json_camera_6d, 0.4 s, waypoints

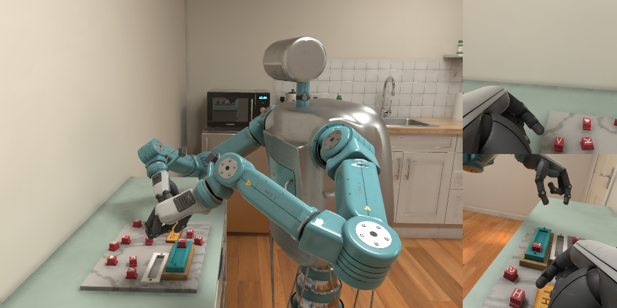R -148 172 1092, 54 84 10, -17 22 -96, 29, tips 15 17 124, 15 78 125, 6 43 74. L -148 172 834, -32 68 66, 84 -12 53, 29, tips 15 -16 124, 15 -77 125, 7 -43 74. Base. Camera 490, 1 -97 -23
{"right": {"position": [-0.148, 0.172, 1.092], "rotation": [0.825, -0.502, -0.260, -0.168, 0.221, -0.961], "gripper": 0.029, "thumb": [0.015, 0.017, 0.124], "index": [0.015, 0.078, 0.125], "middle": [0.006, 0.043, 0.074]}, "left": {"position": [-0.148, 0.172, 0.834], "rotation": [-0.445, -0.719, 0.534, 0.838, -0.123, 0.532], "gripper": 0.029, "thumb": [0.015, -0.016, 0.124], "index": [0.015, -0.077, 0.125], "middle": [0.007, -0.043, 0.074]}, "base": [0.000, 0.000, 0.000]}

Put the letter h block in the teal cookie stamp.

{"right": {"position": [-0.147, 0.179, 1.091], "rotation": [0.837, -0.492, -0.241, -0.144, 0.226, -0.963], "gripper": 0.029, "thumb": [0.015, 0.016, 0.124], "index": [0.015, 0.078, 0.125], "middle": [0.006, 0.044, 0.074]}, "left": {"position": [-0.148, 0.172, 0.834], "rotation": [-0.445, -0.719, 0.534, 0.838, -0.123, 0.532], "gripper": 0.028, "thumb": [0.015, -0.016, 0.124], "index": [0.015, -0.077, 0.125], "middle": [0.007, -0.043, 0.074]}, "base": [0.000, 0.000, 0.000]}
